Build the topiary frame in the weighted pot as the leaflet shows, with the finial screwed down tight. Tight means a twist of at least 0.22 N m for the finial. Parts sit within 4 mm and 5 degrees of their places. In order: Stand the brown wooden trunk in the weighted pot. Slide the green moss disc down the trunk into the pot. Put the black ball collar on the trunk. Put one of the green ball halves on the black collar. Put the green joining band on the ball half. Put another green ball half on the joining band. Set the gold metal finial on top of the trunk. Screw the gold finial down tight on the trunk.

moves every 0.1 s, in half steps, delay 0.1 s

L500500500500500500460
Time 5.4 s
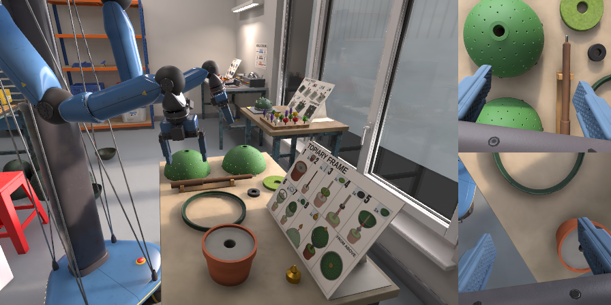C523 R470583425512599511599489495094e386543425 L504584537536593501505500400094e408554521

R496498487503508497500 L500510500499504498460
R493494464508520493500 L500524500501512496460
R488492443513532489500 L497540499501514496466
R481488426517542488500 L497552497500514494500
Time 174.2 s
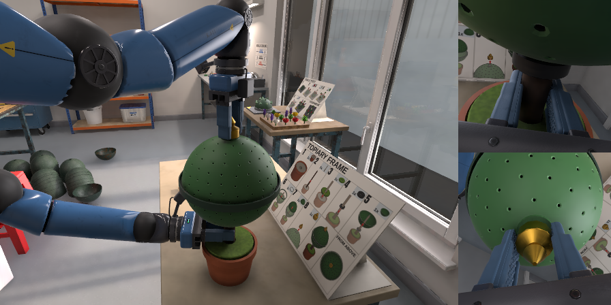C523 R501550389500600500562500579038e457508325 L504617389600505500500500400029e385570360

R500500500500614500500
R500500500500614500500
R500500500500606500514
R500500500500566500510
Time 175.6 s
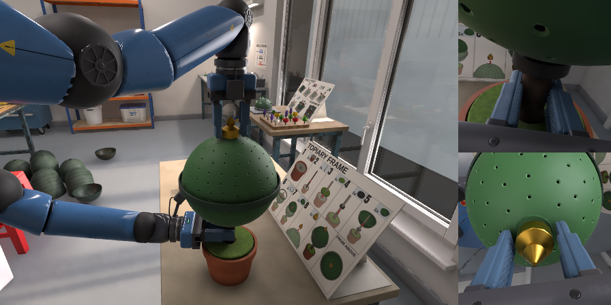C523 R501551390500600500595500531048e457507325 L504617389600504500500500400029e385570360

R500498500500386500500
R499500498500386500500
R499500498500386500500
R500500500500386500500
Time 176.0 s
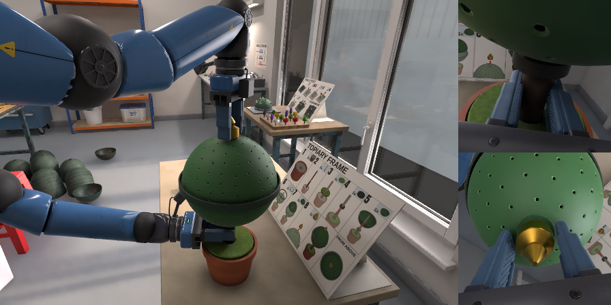C523 R501551389500600500537500593048e457508325 L504617389600504500500500400029e385570360

R500498500500386500500
R498500501500386500500
R498500501500386500500
R500500500500386500500
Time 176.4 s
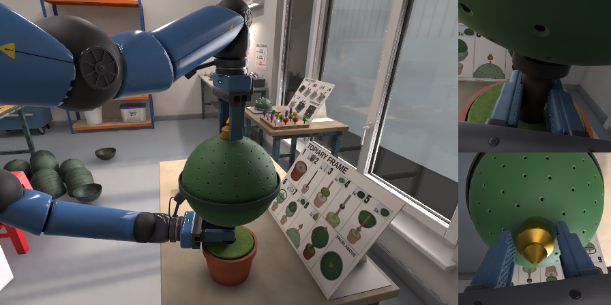C523 R501551389500600500452500588048e457508324 L504617389600504500500500400029e385570360

R500498500500386500500
R500498500500386500500
R500500500500386500500
R500500500500386500500
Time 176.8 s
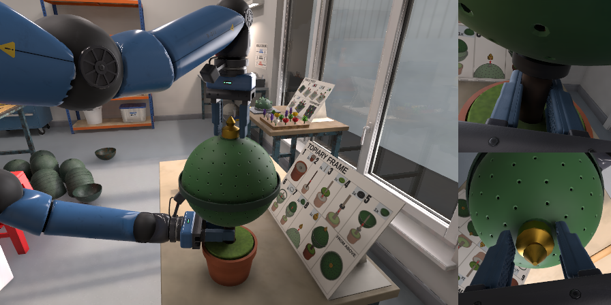C523 R501551389500600500402500519048e457508324 L504617389600504500500500400029e385570360

R498500501500386500500
R498498501499386498500
R500498500499386498500
R500500500500386500500
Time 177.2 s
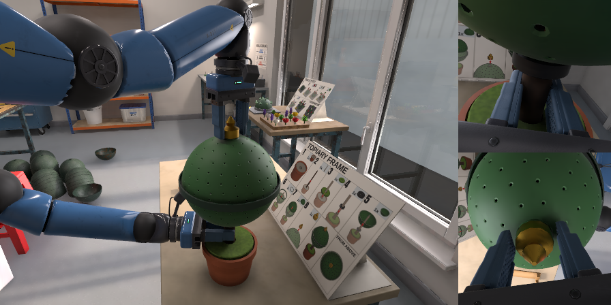C523 R501550390500600500423500436048e457508325 L504617389600504500500500400029e385570360

R500500500500386500500
R500500500500386500500
R500500500500386500500
R500498500500394500460
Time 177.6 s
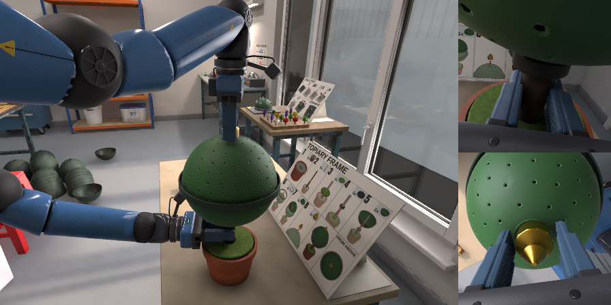C523 R501551390500600500500500400048e457508325 L504617389600504500500500400029e385570360

R498498501500436500460
R498500501500478500460
hold
R500500500500500500490
